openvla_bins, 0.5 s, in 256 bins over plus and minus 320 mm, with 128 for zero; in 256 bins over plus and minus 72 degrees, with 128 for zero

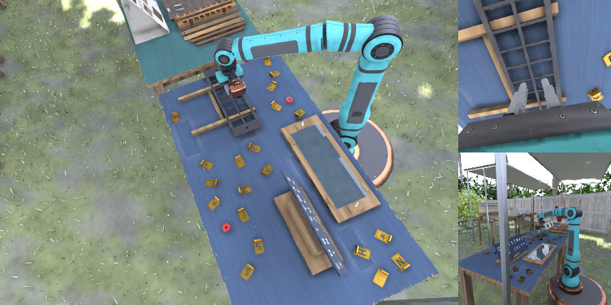R 12 -289 1293, 11 49 86, 92 -37 9, 30. Base. Camera 1918, -10 -48 -87

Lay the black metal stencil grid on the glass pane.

127 129 133 128 128 128 70 128 128 128
